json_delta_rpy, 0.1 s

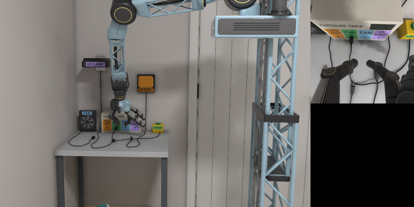R 654 -431 88, 4 -47 -88, -100 -5 -2, 23, tips 0 -24 176, 30 125 157, 0 22 178, -30 125 157. Base. Camera 242 1682 534, 10 -98 -15, -99 -10 0

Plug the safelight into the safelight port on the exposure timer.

{"arm": {"position": {"x": -7.1, "y": 7.0, "z": -1.5}, "rotation": {"roll": 0.2, "pitch": 0.2, "yaw": 0.5}}}
